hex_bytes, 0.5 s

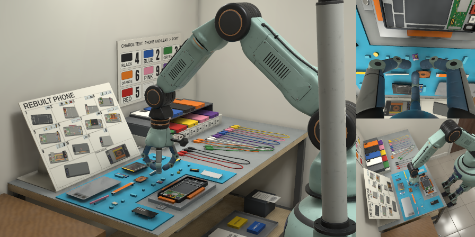R -52 573 1459, -1 100 1, -88 0 -48, 21, tips 0 -19 133, 16 9 133, -16 9 133. Base. Camera 614, 0 26 96, 100 -1 0

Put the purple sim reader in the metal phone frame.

80D7C681A8027F7B2FD96800800800800800800800800800800800800
